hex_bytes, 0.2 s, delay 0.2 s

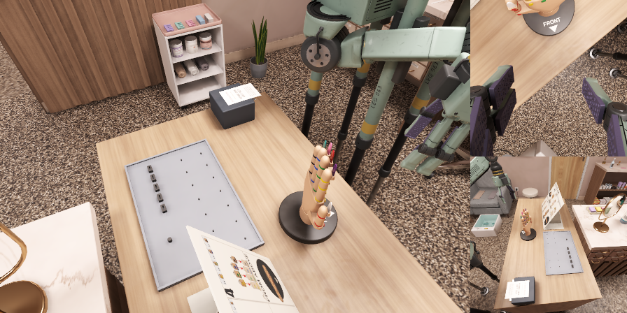R 291 372 354, -20 98 5, 28 0 96, 70. Base. Camera 658, -3 74 67, 100 3 0

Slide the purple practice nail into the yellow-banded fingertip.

done
